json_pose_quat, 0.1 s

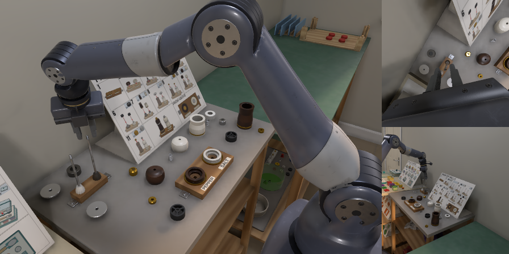R 661 112 184, 21 -18 -96, -64 -77 1, 24. Base. Camera 95 489 648, 45 -68 -58, -83 -55 1
{"arm": {"position": [0.661, 0.112, 0.184], "rotation": [0.050, 0.932, -0.336, 0.130], "gripper": 0.024}, "base": [0.000, 0.000, 0.000]}

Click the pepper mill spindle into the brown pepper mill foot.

{"arm": {"position": [0.660, 0.112, 0.164], "rotation": [0.048, 0.932, -0.336, 0.130]}}
